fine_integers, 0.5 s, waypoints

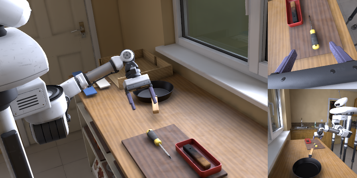R 675 153 155, -11 -63 -77, -98 18 -1, 88. Base. Camera 74 -891 760, 43 81 -40, 85 -52 -12
67547,15347,15455,16226,-19639,6055,8805,0,0,0

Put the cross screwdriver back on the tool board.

done
